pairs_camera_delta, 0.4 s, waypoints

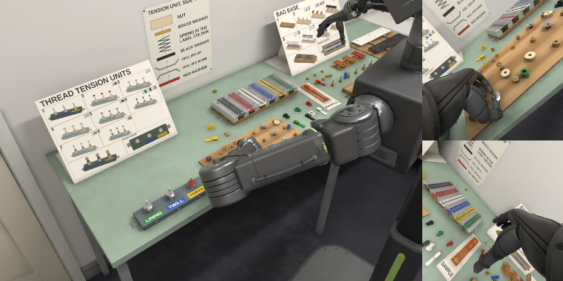R 446 -381 1394, 4 76 65, -72 -43 54, 81, tips 13 -10 103, 18 89 104, 3 90 105, -11 90 102, -24 88 86. L 103 96 1287, 15 70 70, 52 54 -66, 10, tips 15 -22 90, 15 -54 92, 6 -36 59, -8 -34 52, -18 -33 47. Base. Camera 933, -4 -76 -65

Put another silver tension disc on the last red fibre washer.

R: position x=+0 y=+0 z=+0 | L: position x=-2 y=-11 z=-12 grip=-2 thumb thumb_x=+0 thumb_y=+0 thumb_z=-1 index index_x=+0 index_y=+2 index_z=-1 middle middle_x=+0 middle_y=+0 middle_z=+0 ring ring_x=+0 ring_y=+0 ring_z=+0 little little_x=+1 little_y=+0 little_z=+1 | base forward=+0 left=+0 turn_left=+0.0
